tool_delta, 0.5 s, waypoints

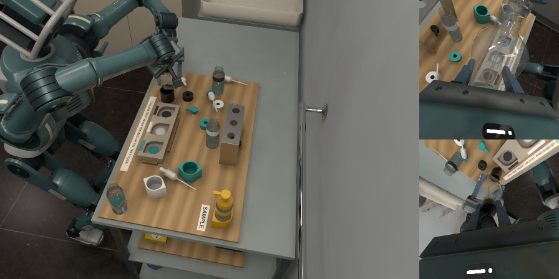R -117 706 873, -3 79 62, -73 41 -55, 29. L -117 814 924, 4 75 -66, -100 -1 -8, 61. Base. Camera 1004, 3 78 63, 100 -3 0

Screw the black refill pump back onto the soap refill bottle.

R500501510498501586471 L506500497501500501490 B500500500
